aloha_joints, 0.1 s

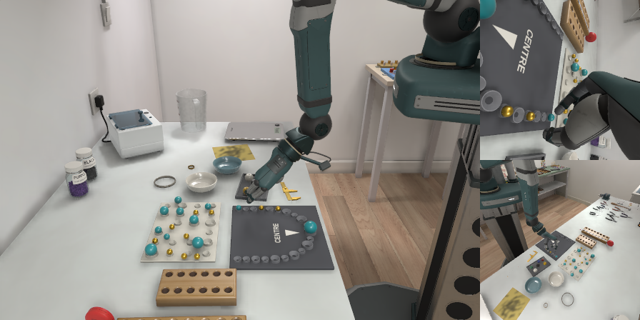R joints -34 62 125 -53 -50, 443 239 52, 50 -22 -84, 31 95 -6, 14, tips 15 26 124, 15 67 125, 7 43 74. Torso joints 769. Camera 172 1036 570, 33 -83 -44, -93 -36 -1
[-0.592, 1.087, 2.184, -0.918, -0.873, 0.14, 0.015, 0.026, 0.124, 0.015, 0.067, 0.125, 0.007, 0.043, 0.074, 0.769]

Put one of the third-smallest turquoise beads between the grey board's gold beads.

[-0.556, 1.074, 2.080, -0.815, -0.873, 0.14, 0.015, 0.026, 0.124, 0.015, 0.067, 0.125, 0.007, 0.043, 0.074, 0.769]
